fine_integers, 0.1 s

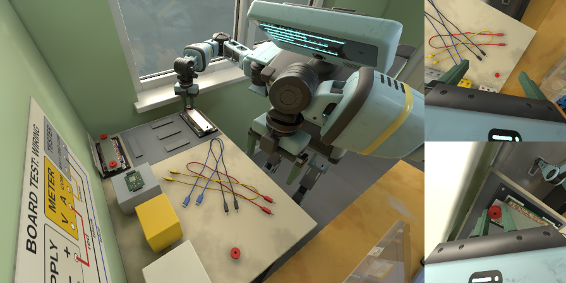R 303 -507 49, -1 0 -100, -57 82 1, 26. L 469 74 233, 0 0 -100, 0 100 0, 110. Base. Camera 781 206 606, -48 -54 -69, -74 67 0
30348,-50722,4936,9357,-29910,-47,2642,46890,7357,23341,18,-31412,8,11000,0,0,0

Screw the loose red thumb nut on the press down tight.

30343,-50731,4936,9244,-30006,-150,4142,46884,7361,23351,20,-31414,9,11000,3,-8,0
